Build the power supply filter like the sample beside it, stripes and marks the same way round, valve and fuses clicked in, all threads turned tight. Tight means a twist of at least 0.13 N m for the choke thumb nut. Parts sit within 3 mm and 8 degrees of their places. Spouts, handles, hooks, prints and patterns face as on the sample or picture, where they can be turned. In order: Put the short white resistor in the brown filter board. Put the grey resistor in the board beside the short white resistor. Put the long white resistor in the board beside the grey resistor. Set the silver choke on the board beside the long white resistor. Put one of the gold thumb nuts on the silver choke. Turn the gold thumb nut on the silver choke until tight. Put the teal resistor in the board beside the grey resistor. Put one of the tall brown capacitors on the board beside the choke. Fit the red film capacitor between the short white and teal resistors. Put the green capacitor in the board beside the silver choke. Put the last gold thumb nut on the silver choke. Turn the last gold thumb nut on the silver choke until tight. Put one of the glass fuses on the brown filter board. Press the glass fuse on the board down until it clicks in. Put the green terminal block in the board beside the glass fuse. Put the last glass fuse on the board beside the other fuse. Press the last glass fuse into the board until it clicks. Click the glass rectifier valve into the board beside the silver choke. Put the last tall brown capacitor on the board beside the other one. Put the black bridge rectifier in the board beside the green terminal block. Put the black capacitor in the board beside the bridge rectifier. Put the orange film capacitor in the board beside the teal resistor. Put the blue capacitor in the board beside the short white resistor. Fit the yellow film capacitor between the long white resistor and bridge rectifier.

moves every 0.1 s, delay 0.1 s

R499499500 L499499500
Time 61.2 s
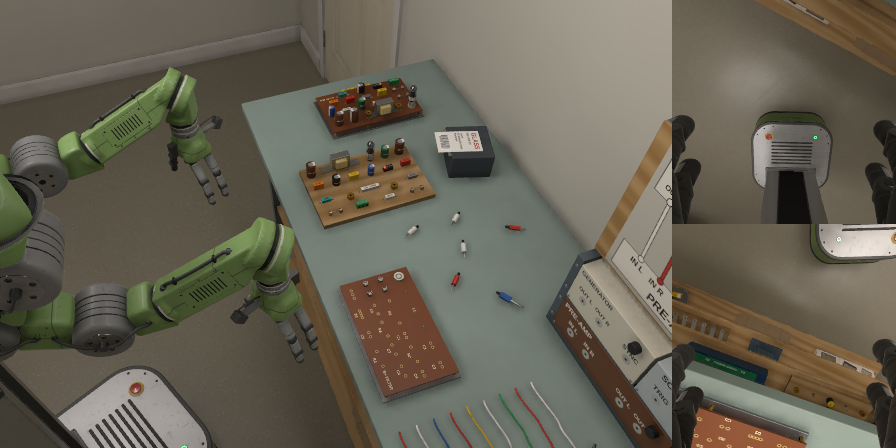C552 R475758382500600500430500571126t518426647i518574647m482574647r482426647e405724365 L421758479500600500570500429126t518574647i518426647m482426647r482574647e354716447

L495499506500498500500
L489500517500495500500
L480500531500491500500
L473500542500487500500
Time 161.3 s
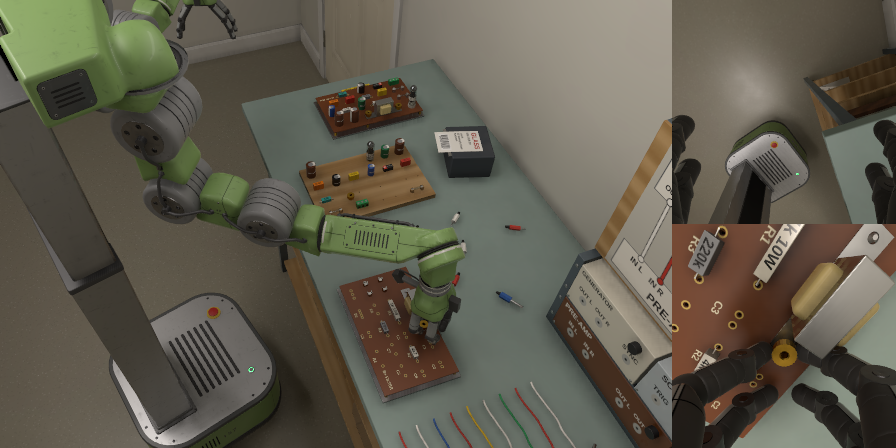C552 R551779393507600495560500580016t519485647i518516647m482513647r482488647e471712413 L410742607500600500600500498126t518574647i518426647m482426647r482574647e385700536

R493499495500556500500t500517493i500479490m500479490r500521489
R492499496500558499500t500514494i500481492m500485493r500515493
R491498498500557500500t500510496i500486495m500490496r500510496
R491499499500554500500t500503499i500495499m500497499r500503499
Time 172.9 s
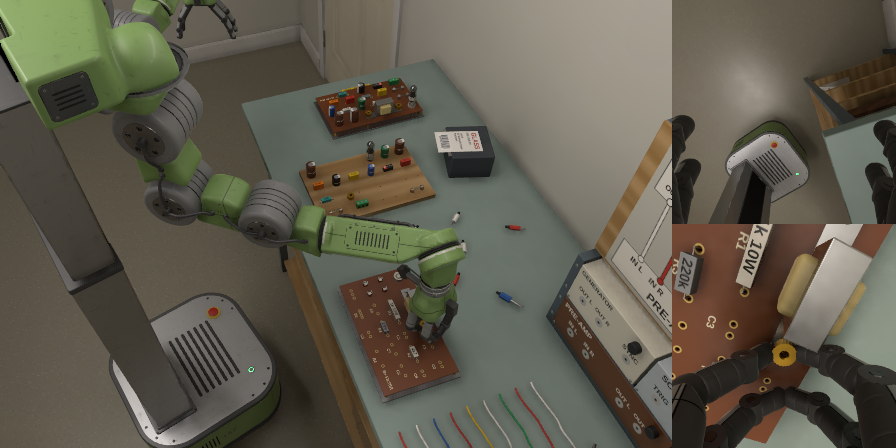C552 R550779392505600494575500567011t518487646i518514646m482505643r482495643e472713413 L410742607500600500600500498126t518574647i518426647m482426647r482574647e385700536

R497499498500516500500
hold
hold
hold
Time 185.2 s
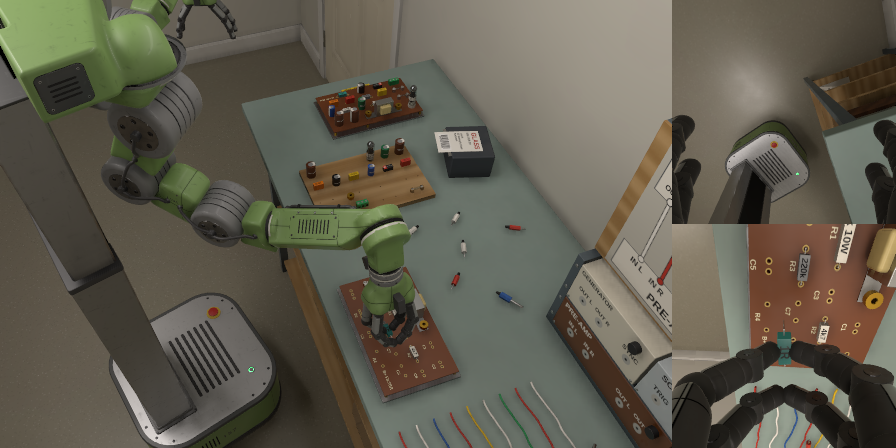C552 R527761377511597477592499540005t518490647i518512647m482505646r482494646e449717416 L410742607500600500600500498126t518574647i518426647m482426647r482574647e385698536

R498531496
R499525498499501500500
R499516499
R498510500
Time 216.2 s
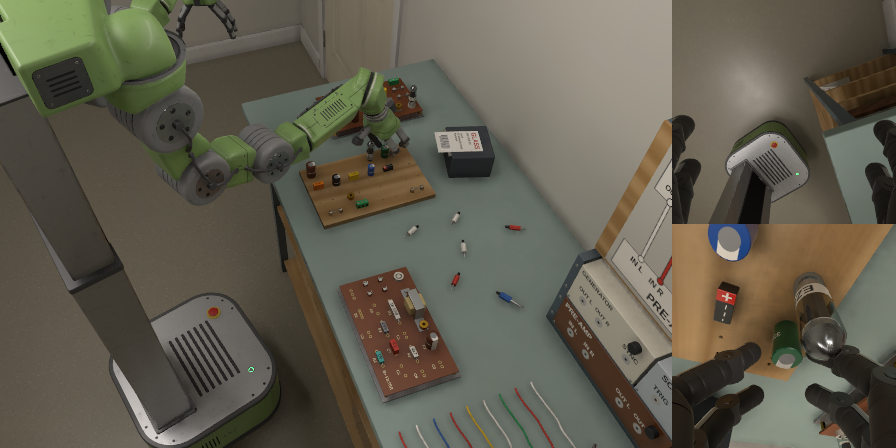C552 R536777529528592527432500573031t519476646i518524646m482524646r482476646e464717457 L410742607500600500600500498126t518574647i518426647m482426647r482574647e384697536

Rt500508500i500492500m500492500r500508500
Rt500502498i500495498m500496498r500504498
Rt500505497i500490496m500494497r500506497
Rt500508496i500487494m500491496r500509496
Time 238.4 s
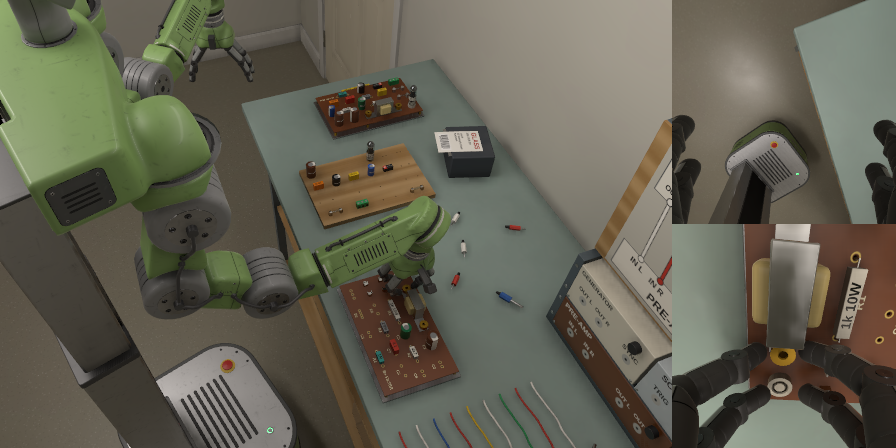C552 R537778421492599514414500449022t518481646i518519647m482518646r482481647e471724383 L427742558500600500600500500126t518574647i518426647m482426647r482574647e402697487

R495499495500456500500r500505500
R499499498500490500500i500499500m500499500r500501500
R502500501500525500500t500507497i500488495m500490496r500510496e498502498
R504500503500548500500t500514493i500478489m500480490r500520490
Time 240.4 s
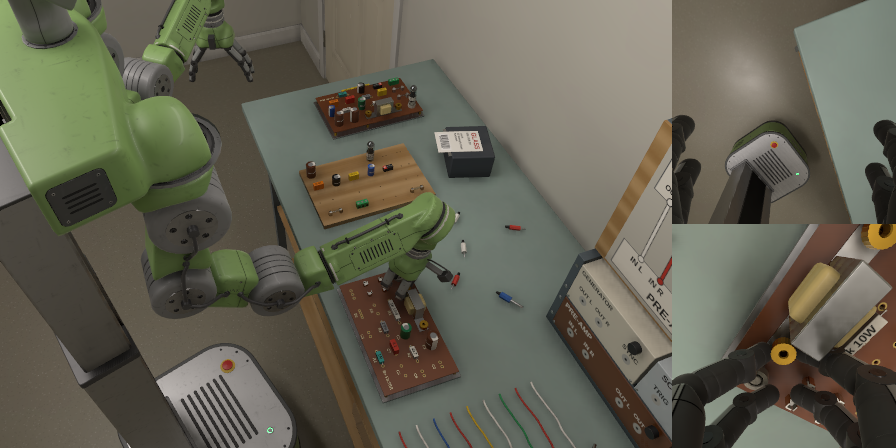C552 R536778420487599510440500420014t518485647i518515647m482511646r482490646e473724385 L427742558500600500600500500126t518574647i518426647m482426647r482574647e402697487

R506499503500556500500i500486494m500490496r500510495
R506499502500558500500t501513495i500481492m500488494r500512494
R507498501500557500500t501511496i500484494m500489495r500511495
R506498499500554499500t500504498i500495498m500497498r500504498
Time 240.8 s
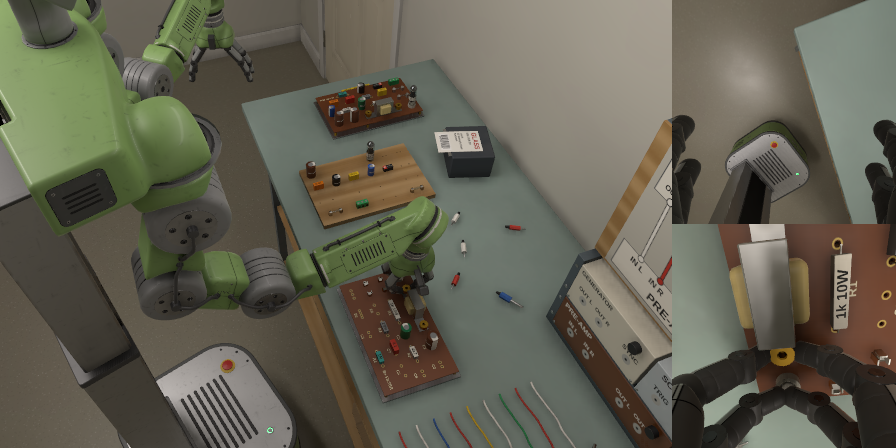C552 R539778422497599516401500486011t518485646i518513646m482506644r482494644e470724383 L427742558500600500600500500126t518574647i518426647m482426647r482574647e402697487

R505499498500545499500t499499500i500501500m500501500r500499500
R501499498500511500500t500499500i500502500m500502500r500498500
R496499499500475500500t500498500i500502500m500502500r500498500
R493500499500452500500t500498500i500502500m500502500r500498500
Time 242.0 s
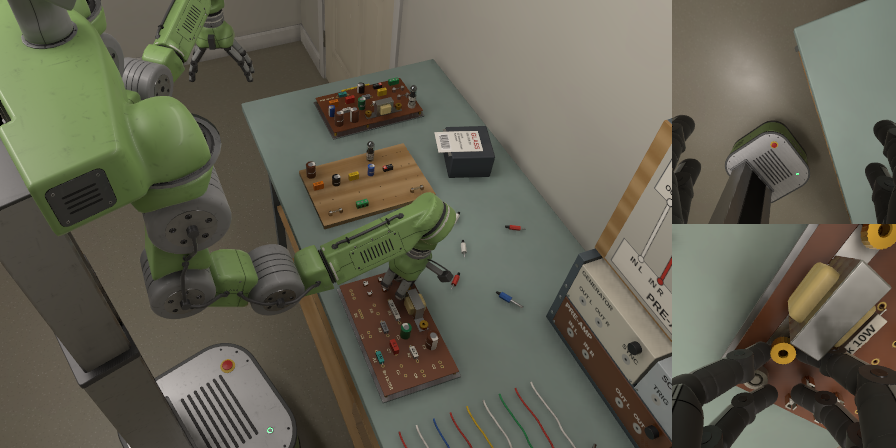C552 R536778420487599510439500420016t518484647i518516647m482512647r482487647e473724385 L427742558500600500600500500126t518574647i518426647m482426647r482574647e402697487

R505499503500556500500t500517491i500473486m500476486r500525486
R507499502500558500500t500516493i500476488m500482490r500518490
R507499500500558500500t500513495i500482492m500486493r500514493
R506499499500554499500t500504499i500494498m500495498r500505498
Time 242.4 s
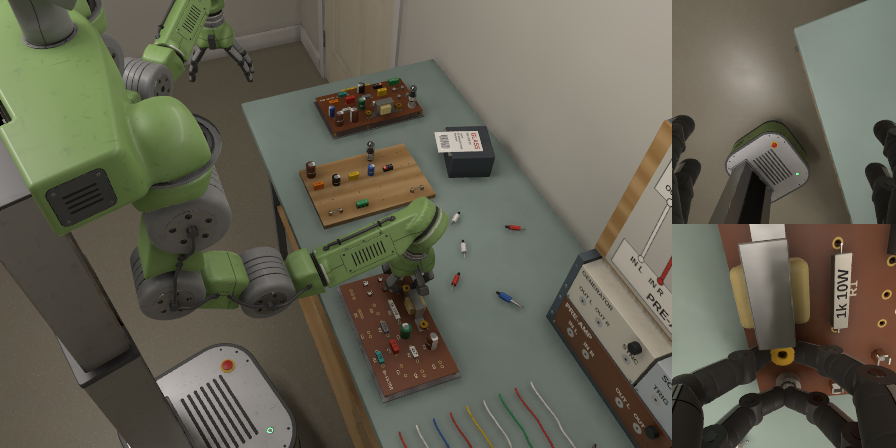C552 R539778422497599516401500486011t518486646i518513646m482505643r482494643e470723383 L427742558500600500600500500126t518574647i518426647m482426647r482574647e402697487

R505499498500544499500t500499500i500501500m500501500r500499500
R501499499500511500500t500499500i500502500m500501500r500499500
R496499500500475500500t500498500i500502500m500502500r500498500
R493500499500452500500t500498500i500502500m500502500r500498500
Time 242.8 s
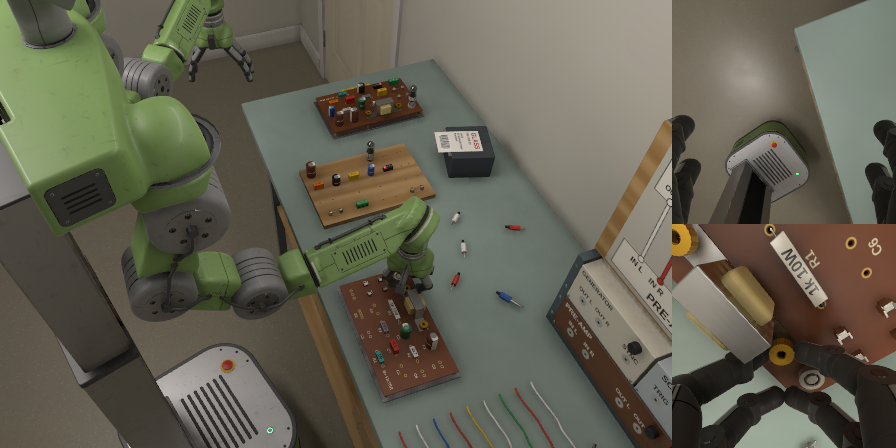C552 R540778422504599516403500524016t518483646i518515646m482507644r482492644e466723382 L427742558500600500600500500126t518574647i518426647m482426647r482574647e402697487

R492500498500444500500i500502500m500502500r500498500
R493499497500442500500t500499499
R493499496500442500500t501503500i500498500m500504502r500496502
R494500495500446501500t501504501i500496501
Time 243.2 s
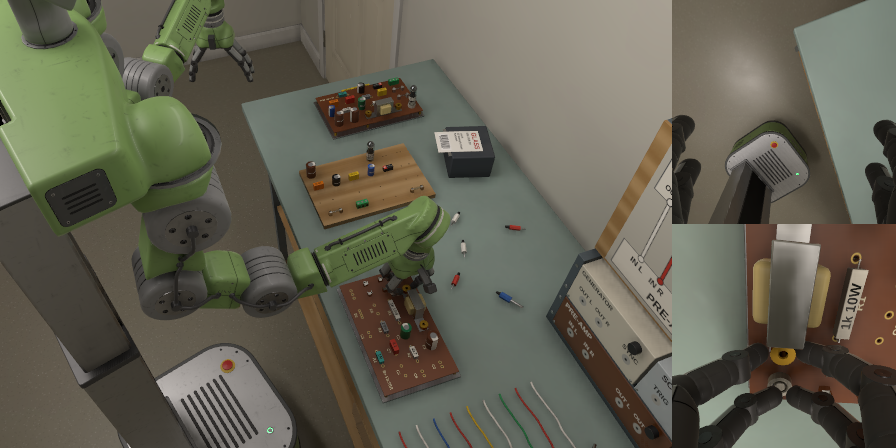C552 R537778421492599514414500449019t518481646i518517646m482509644r482490644e470723383 L427742558500600500600500500126t518574647i518426647m482426647r482574647e402697487

R495500496500456500500m500503502
R498499498500490500500t500502499i500496498m500497499r500503499
R501499502500525500500t500509495i500484492m500486494r500514494
R504499503500548500500t500516492i500476487m500477488r500523489
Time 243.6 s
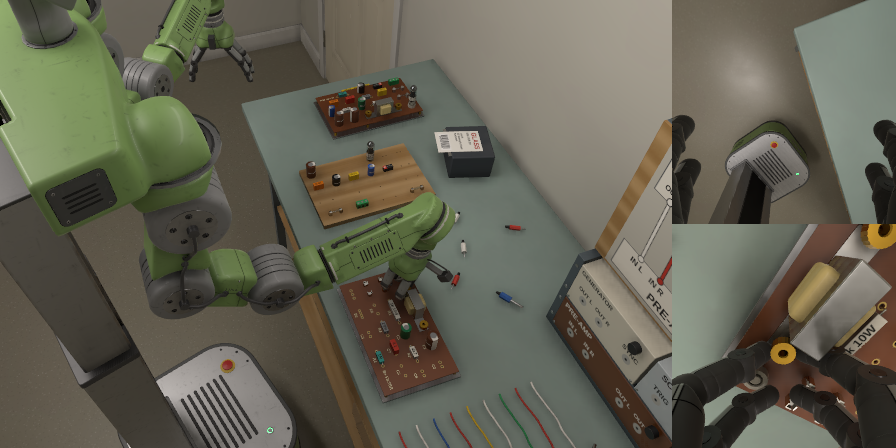C552 R536778420487599510439500421015t519484647i518515647m482510645r482489645e473723385 L427742558500600500600500500126t518574647i518426647m482426647r482574647e402697487

R506499503500556500500t500517492i500475487m500480489r500520489
R507499502500558500500t500517492i500475487m500481489r500519489
R507499500500558499500t500513494i500481491m500485492r500515492
R507498499500554499500t500504499i500493498m500495498r500505498
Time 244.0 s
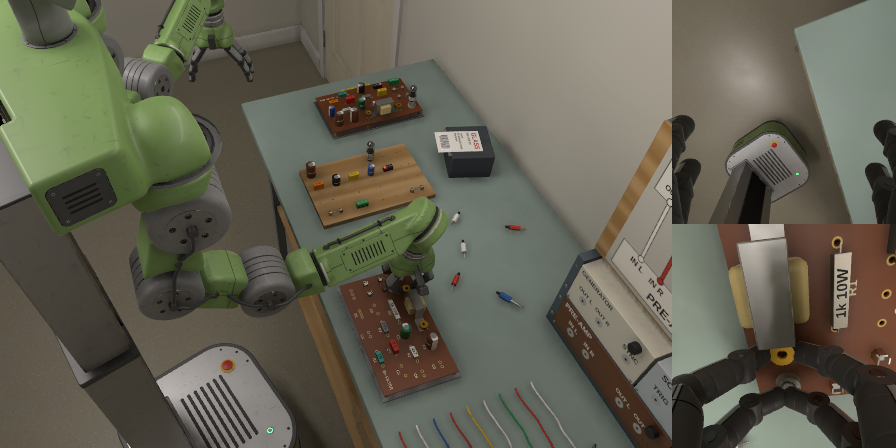C552 R539778422497599516401500486011t519486646i518513645m482505643r482495643e470723383 L427742558500600500600500500126t518574647i518426647m482426647r482574647e402697487

R505498498500543500500t500499500i500501500m500501500r500499500
R500499498500505500500t500499500i500501500m500501500r500499500
R495499499500466500500t500498500i500501500m500502500r500498500
R492499499500444500500i500502500m500502500r500498500
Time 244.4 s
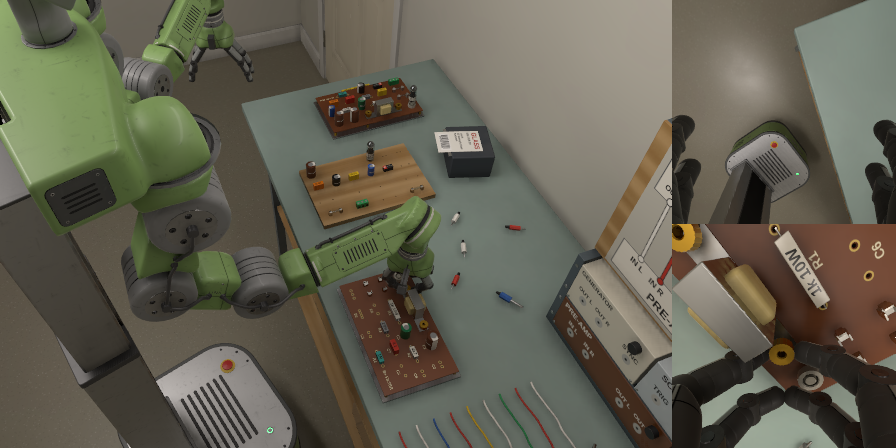C552 R540778422503599516402500519016t519483646i518515646m482507644r482493644e467722382 L427742558500600500600500500126t518574647i518426647m482426647r482574647e402697487

R491500498500438500500t500498500
R492500496500438500500t500500499m500505501r500495501
R493500495500442500500t500499500i500502500m500507502r500493502
R496499497500463500500m500508502r500492502
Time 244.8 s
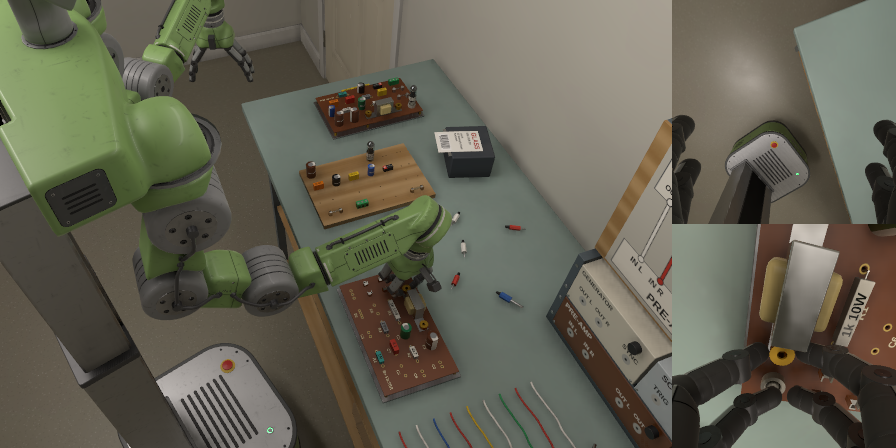C552 R537778421490599513421500438019t519482646i518517646m482511644r482489644e471723384 L427742558500600500600500500126t518574647i518426647m482426647r482574647e402697487

R498499498500485500500
Rm500504501r500496501
R499500499i500501501
Rt500502501i500498501m500499501r500501501
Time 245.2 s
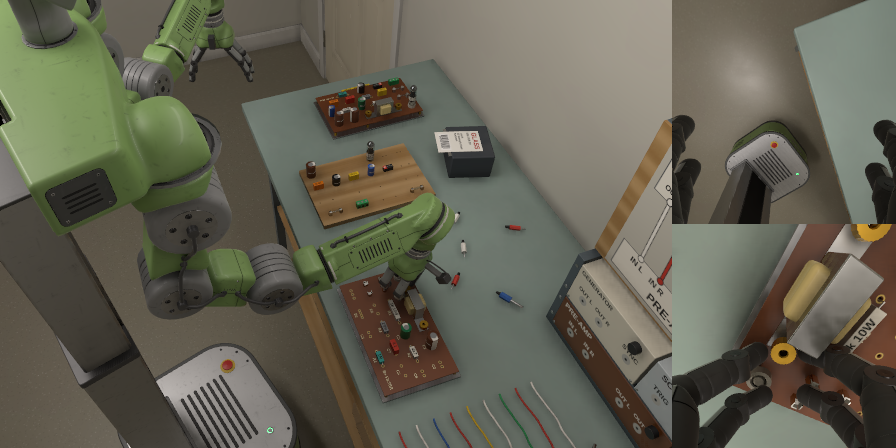C552 R536778420488599510437500422021t519481646i518518646m482518646r482482646e473723385 L427742558500600500600500500126t518574647i518426647m482426647r482574647e402697487

R500500499500500501500t500504500i500496500m500496500r500504500
R500500498t500505500i500494500m500495500
R501500499500507500500t500503499i500495499m500496499r500504499
R501500500500518499500t500509496i500487494m500488495r500512495
R503499501500535499500t500516493i500477489m500479490r500522490
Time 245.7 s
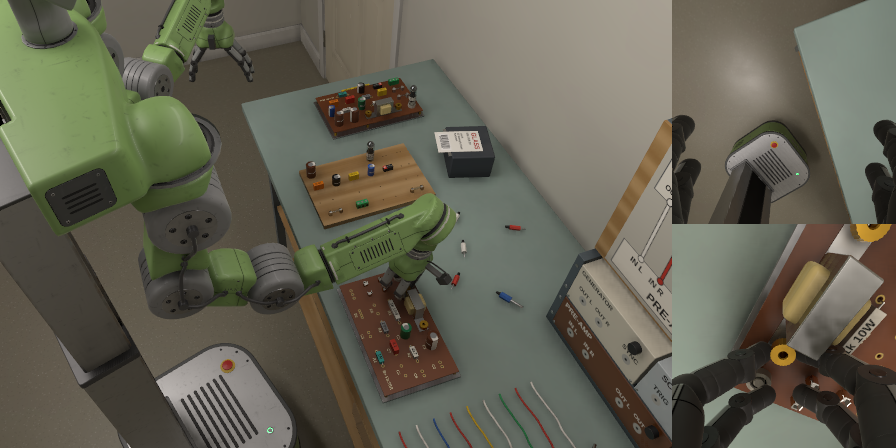C552 R536778420487599511435500424014t518485647i518515647m482514646r482486646e473722385 L427742558500600500600500500126t518574647i518426647m482426647r482574647e402697487

R505499502500549500500t500520490i500472485m500476487r500524487
R506499502500557500500m500482490r500518490
R507499500500558500500t500515493i500479490m500486493r500514493
R506499499500554499500t500505498i500493497m500495498r500505498
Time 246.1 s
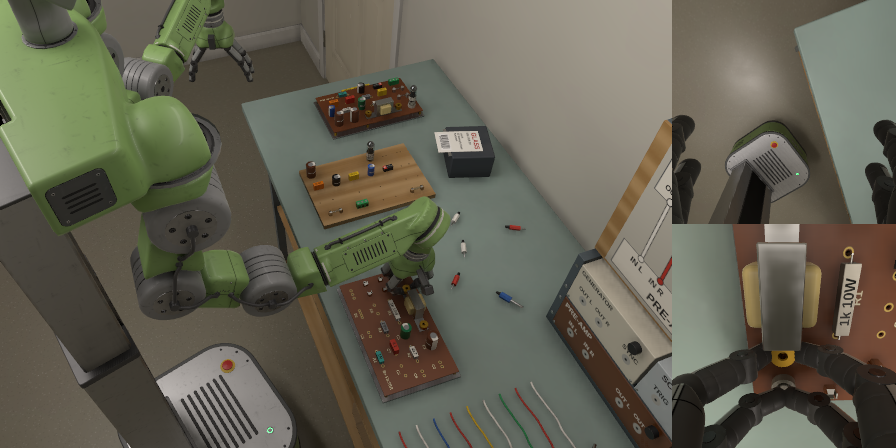C552 R539779421496599516403500476011t518486646i518513646m482505643r482495642e470722383 L427742558500600500600500500126t518574647i518426647m482426647r482574647e402697487

R505499498500544499500t500499500i500501500m500501500r500499500
R501499499501511500500t500498500i500501500m500501500r500499500
R496499499500475500500t500498500i500502500m500502500r500498500
R493500499500452500500t500498500i500502500m500502500r500498500
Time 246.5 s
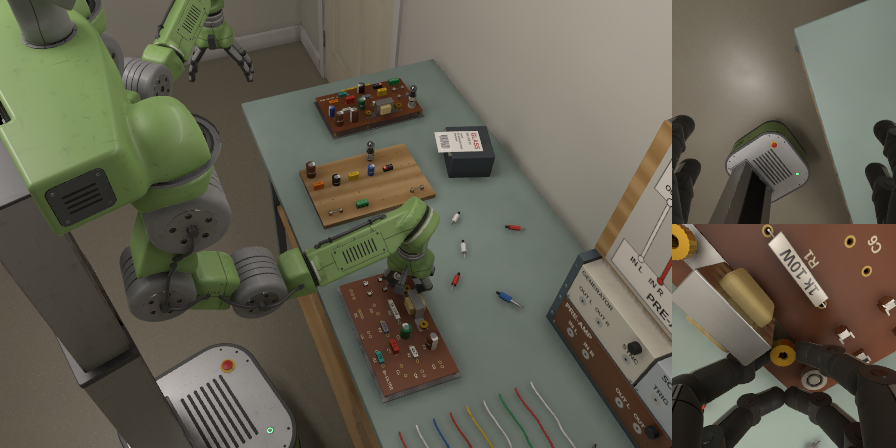C552 R541778421505599516404500529015t518484646i518515646m482507643r482493643e467722382 L427742558500600500600500500126t518574647i518426647m482426647r482574647e402697487

R493499499500444500500t500498500m500502500r500498500
R493500497500442500500
R493499496500442500500t500502500i500498500m500504503r500496503
R493500495500445501500t500504500i500496500
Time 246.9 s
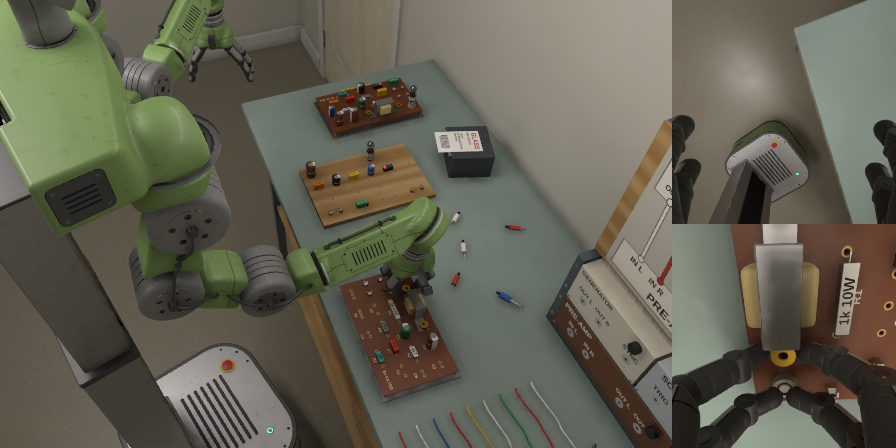C552 R538778421494599515409500458019t518482646i518517646m482509643r482491643e470722383 L427742558500600500600500500126t518574647i518426647m482426647r482574647e402697487

R495499496500456500500
R498499498500490500500t500502499i500496498m500498499r500502499
R502499501500525500500t500510496i500485494m500486494r500514494
R504500503500548500500t500516493i500476489m500478489r500522489
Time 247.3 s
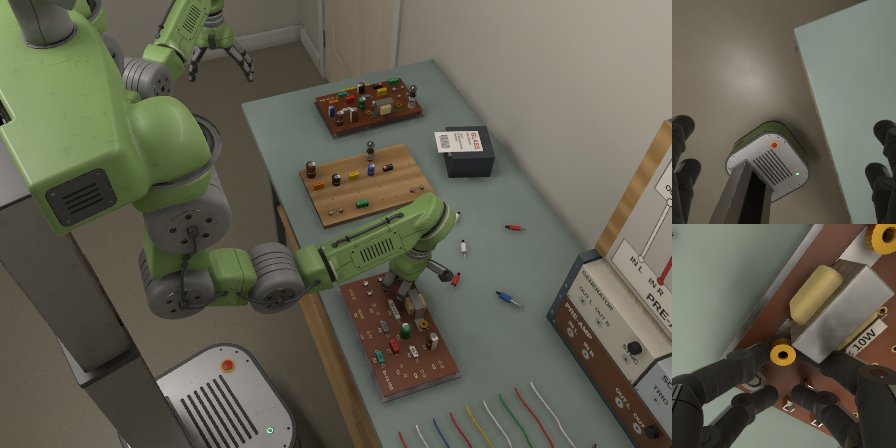C552 R536778420486599509444500417015t518484647i518515647m482512646r482488646e473722385 L427742558500600500600500500126t518574647i518426647m482426647r482574647e402697487

R505499503500556500500t500519491i500473486m500478488r500522488
R506499502500558500500
R507499500500557500500t501515493i500480490m500484492r500515492
R507499499500554499500t500505498i500493498m500495498r500505498
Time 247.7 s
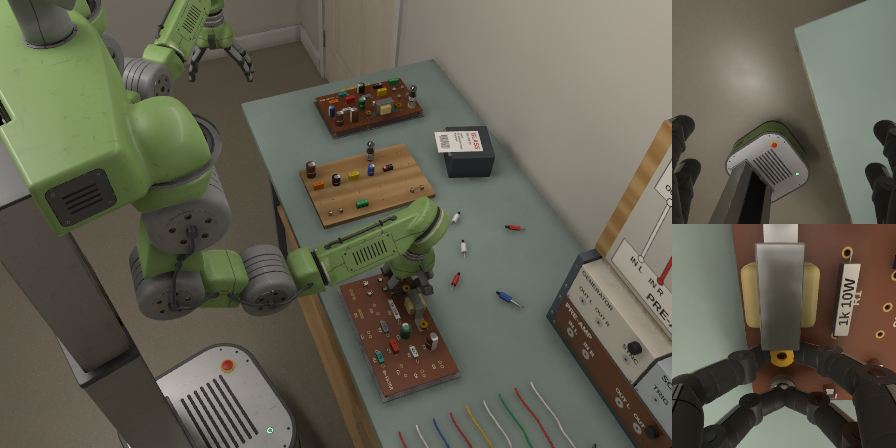C552 R538779421496599516403499476011t518486646i518512645m482505643r482495643e470722383 L427742558500600500600500500126t518574647i518426647m482426647r482574647e402697487

R505499498500544499500t500499500i500501500m500501500r500499500
R501499499500511500500t500498500i500501500m500501500r500499500
R497499500500476500500t500498500i500501500m500502500r500498500
R494500499500452500500t500498500i500502500m500502500r500498500
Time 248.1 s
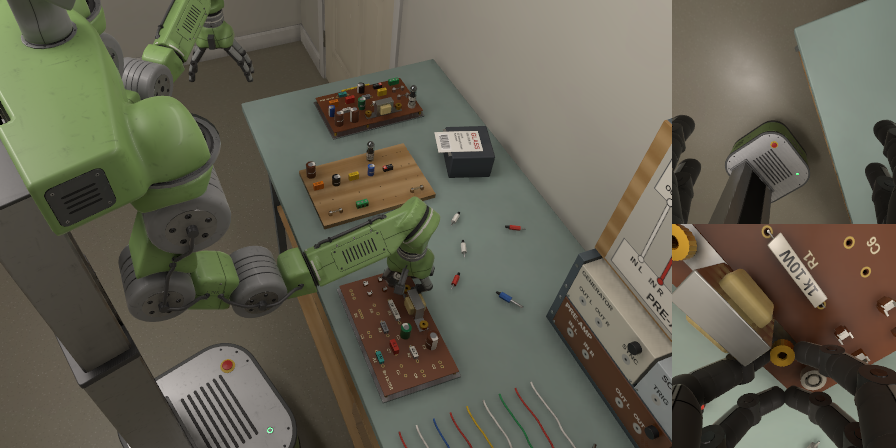C552 R541778421505599516404500529015t518484646i518515646m482507644r482493643e467721382 L426742558500600500600500500126t518574647i518426647m482426647r482574647e402697487

R493500498501444500500t500498500
R492500497501442500500t500499500i500501499
R492499496500442500500t501502500i500498500m500504503r500496503
R493499495500446500500t501504501i500497501
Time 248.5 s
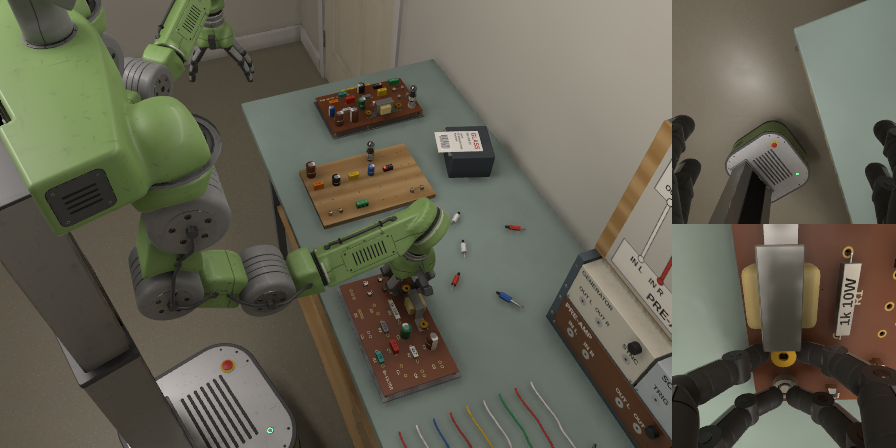C552 R538779421493599515409500458019t518481646i518516646m482509644r482491644e470722383 L427742558500600500600500500126t518574647i518426647m482426647r482574647e402697487

R495499495500456500500i500497501
R499500498500489500500t500501500i500499500
R502500502500525500500t500507497i500489496m500489496r500510496
R504500503500548500500t500514493i500480490m500480490r500520490
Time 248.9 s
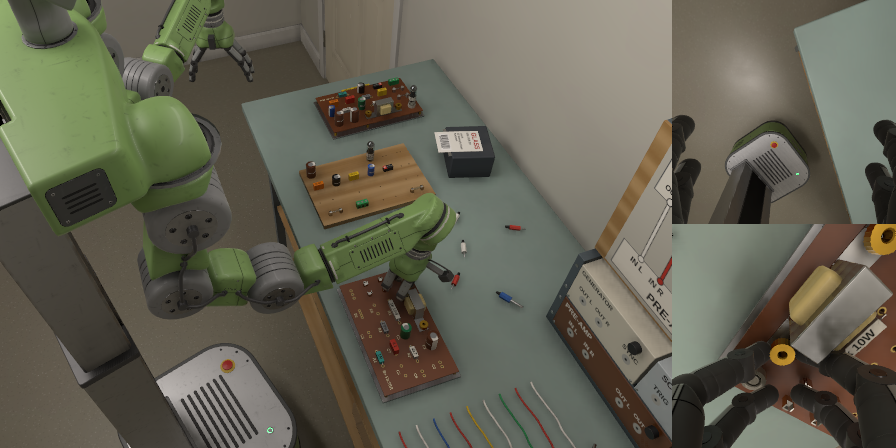C552 R536778420486599509444500417016t519484647i518515647m482512647r482488646e473722385 L427742558500600500600500500126t518574647i518426647m482426647r482574647e402697487

R505499503500556500500t500515493i500477488m500479489r500521489
R506499502500558500500t500515493i500478489r500516492
R507499501500558500500t500512495i500484493m500488494r500512494
R506499499500554500500t500504498i500494498m500496498r500504498
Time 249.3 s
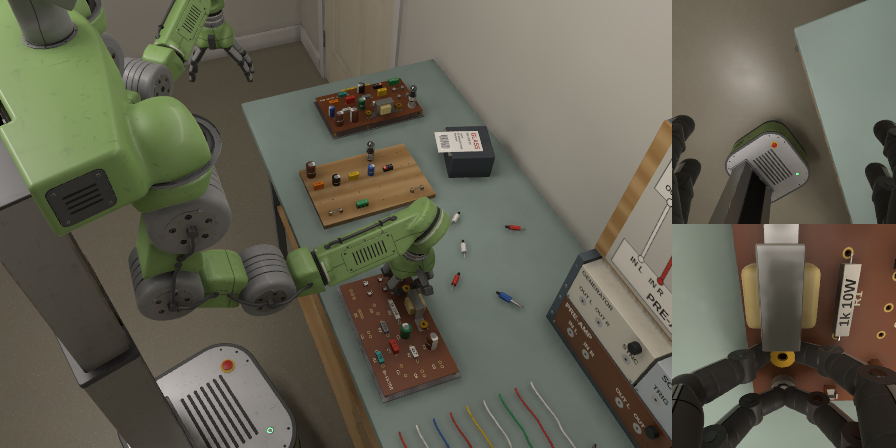C552 R539779421496599516403500476012t518485646i518513646m482505644r482495643e469721383 L427742558500600500600500500126t518574647i518426647m482426647r482574647e402697487

R505498498500544500500t500499500i500501500m500501500r500499500
R501499499500511500500t500498500i500501500m500501500r500499500
R497499500500475500500t500498500i500501500m500502500r500498500
R493500499500452500500t500498500i500502500m500502500r500498500
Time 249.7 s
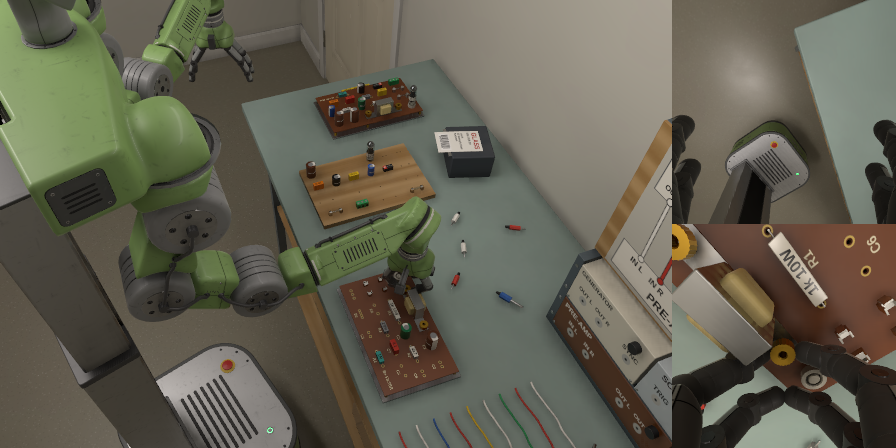C552 R541778421505599516404500529016t518483646i518516646m482507644r482493644e467721382 L427742558500600500600500500126t518574647i518426647m482426647r482574647e402697487

R492500498501444500500t500498500m500502500r500498500
R492500497501442500500t500499500m500503501r500496501
R493499496500442500500t500502501i500498501m500504503r500496503
R494499495500446500500t500504500i500496500
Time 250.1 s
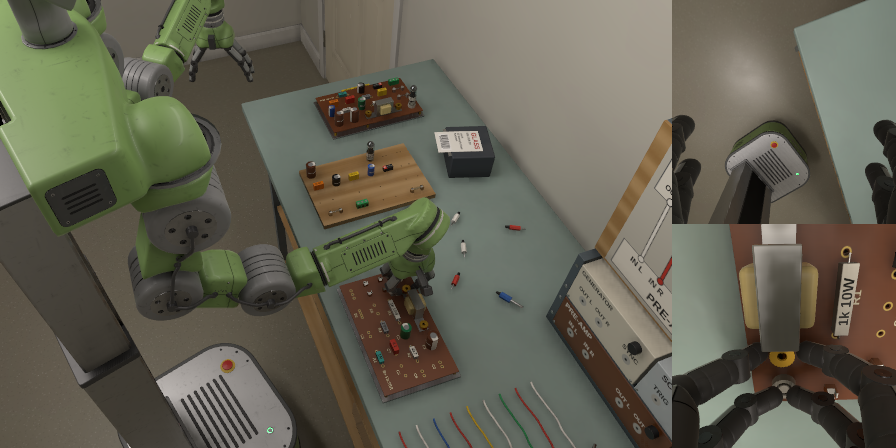C552 R538778421493599515409500458020t518481646i518517646m482509644r482490644e470721383 L427742558500600500600500500126t518574647i518426647m482426647r482574647e402697487

R496499496500456500500t500505500i500496500
R498500498500489500500t500503499i500495499m500496499r500504499
R501500502500525500500t500510496i500485494m500485493r500514494
R504499503500548500500t500516493i500475488m500476488r500523489
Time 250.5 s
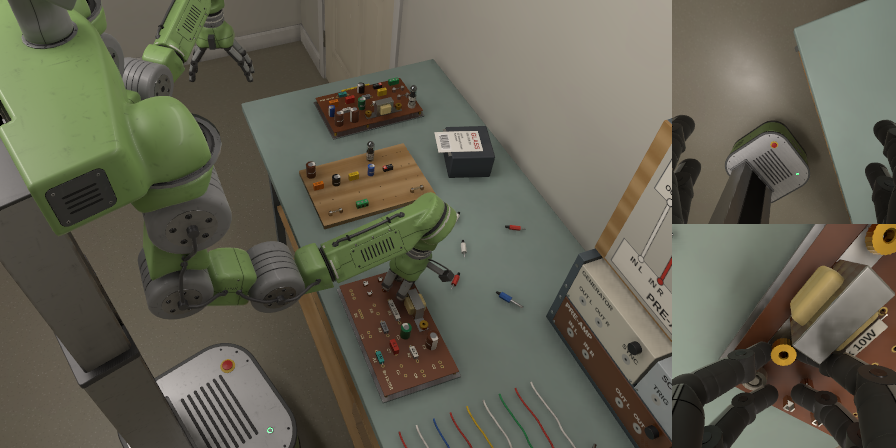C552 R536778420486599509444500417014t518485647i518515647m482512647r482488646e473722385 L427742558500600500600500500126t518574647i518426647m482426647r482574647e402697487

R506499503500556500500t500513494i500480490m500484492r500515492
R506499502500558500500t500514494i500479490m500485493r500515493
R507499500500557499500t500510496i500485494m500490496r500510496
R507499499500554499500t500503499i500495499m500496499r500504499
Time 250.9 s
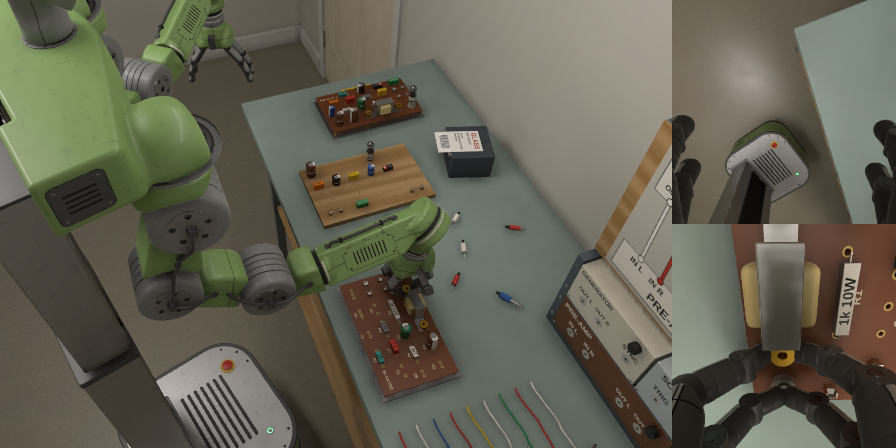C552 R539779421496599516403499476011t518486646i518513646m482505644r482494644e470721383 L427742558500600500600500500126t518574647i518426647m482426647r482574647e402697487

R505499498500544500500t500499500i500501500m500500499r500500499
R501499498500511500500t500499500m500501500r500499500
R496500499500475500500t500498499i500501499m500502499r500498499
R494500499500452500500t500498500i500502500m500502500r500498500
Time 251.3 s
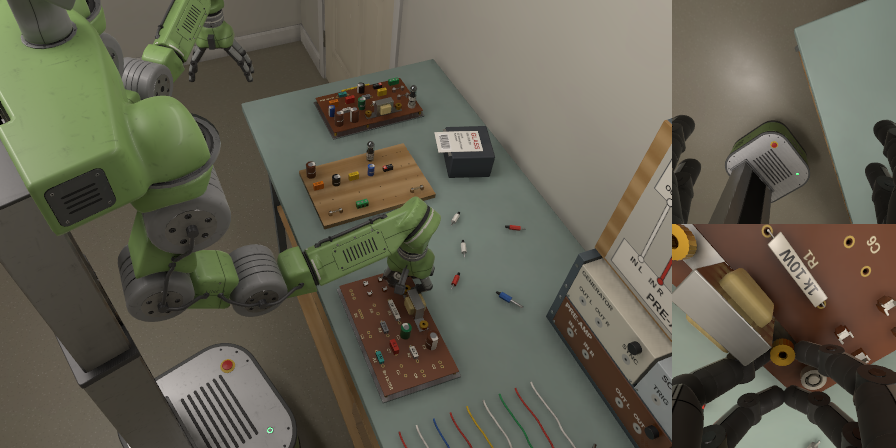C552 R541778421505599516404500529015t518484647i518515647m482507644r482492644e467720382 L427742558500600500600500500126t518574647i518426647m482426647r482574647e402697487

R492500499500444500500t500497500i500503500m500503500r500497500
R492499498501442500500i500503500
R493499496500443500500t500502500i500497500m500504502r500497502
R494499495500446500500t500504500i500495500
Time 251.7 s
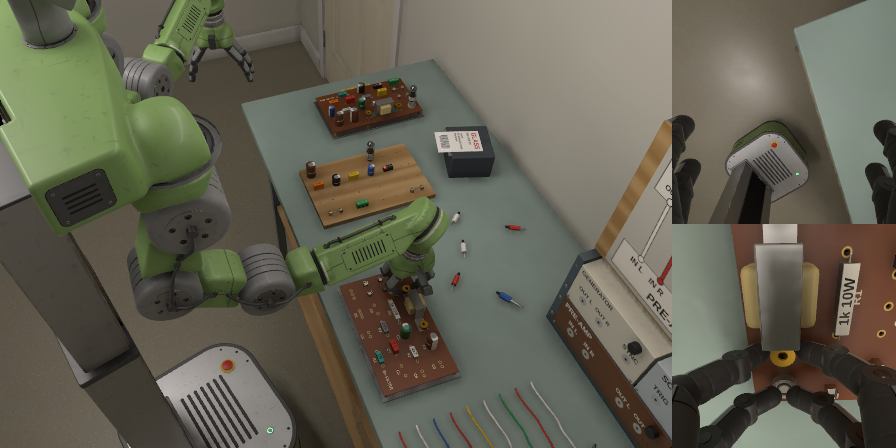C552 R538779421493599515409500458021t518481646i518518647m482509644r482490644e470721383 L427742558500600500600500500126t518574647i518426647m482426647r482574647e402697487

R495500495500455500500t500504500
R498500498500489500500t501500500i500498499
R502499501500525500500t500507497i500488495m500490496r500511496
R504499503500548500500t500514494i500478490m500480491r500520491
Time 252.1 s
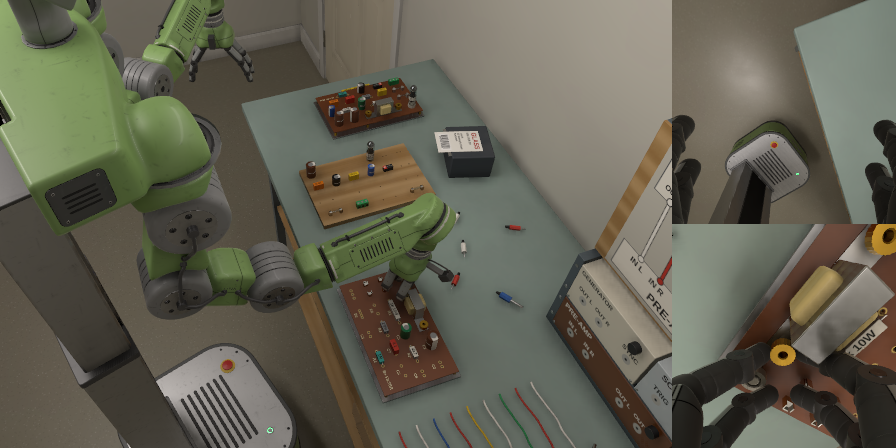C552 R536778420487599509444500417016t518484647i518515647m482512646r482488646e473721385 L427742558500600500600500500126t518574647i518426647m482426647r482574647e402697487

R506499503500556500500t500520491i500472485m500475486r500525486
R507499502500558500500m500480488r500520488
R507499501500558500500t500514494i500479490m500484492r500516492
R506499499500554500500t500504498i500493497m500495498r500505498
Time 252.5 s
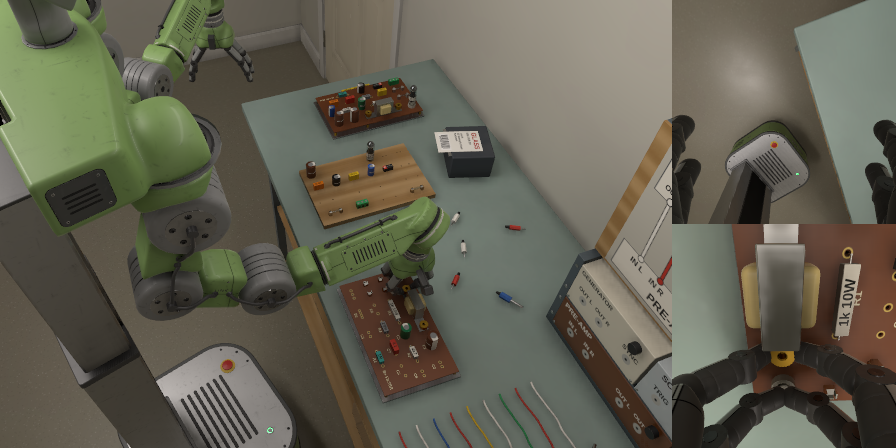C552 R539779421496599516403500476011t518486646i518513646m482505643r482495643e470720383 L427742558500600500600500500126t518574647i518426647m482426647r482574647e402697487

R505499498500543499500t500499500i500501500m500501500r500499500
R500499499500505499500t500498500i500501500m500501500r500499500
R495499500500465500500t500498500i500501500m500502500r500498500
R493499499500443500500t500498500i500502500m500502500r500498500
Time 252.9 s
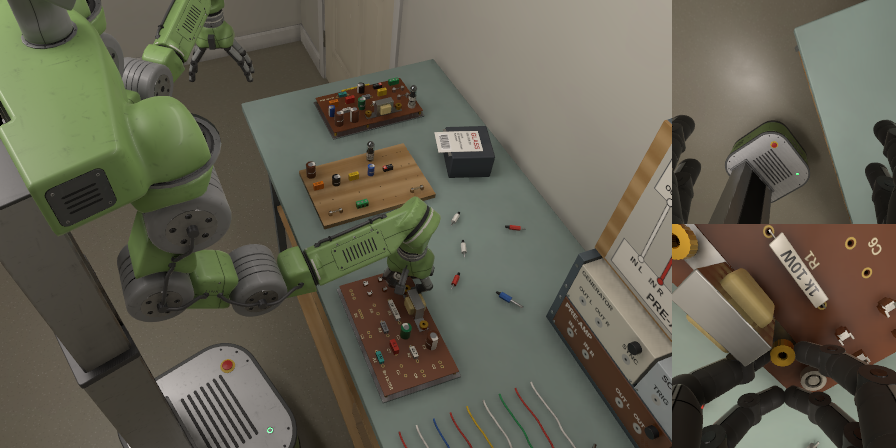C552 R541778421505599515404500527015t518484646i518515646m482507644r482493644e466720382 L427742558500600500600500500126t518574647i518426647m482426647r482574647e402697487

R492500498501438500500t500498500i500502500m500502500r500498500
R492500496500438501500i500502500m500502500
R493500495500443501500t501500500m500506501r500494501
R496499496500463500500m500508502r500492502
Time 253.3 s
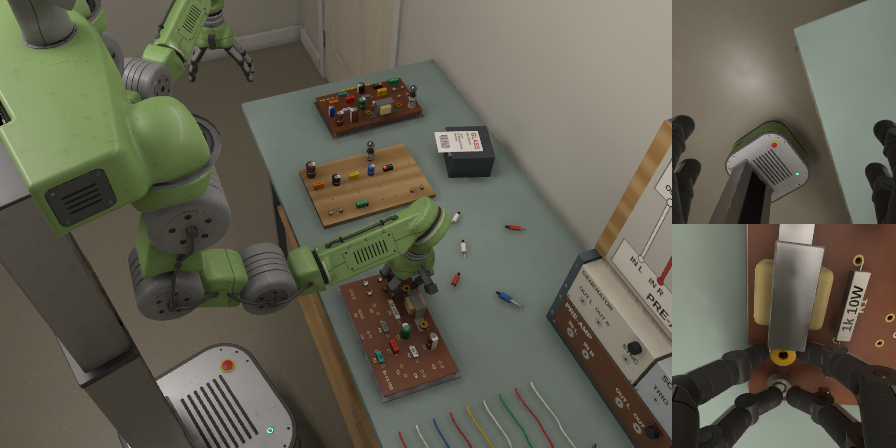C552 R537779421491599514415500447020t518481646i518517646m482509644r482491644e471721384 L427742558500600500600500500126t518574647i518426647m482426647r482574647e402697487

R497499498500485500500i500501500m500507502r500493502
R499499499m500505501r500495501
Rt500499501i500501500m500503501e501514500
Re501516500
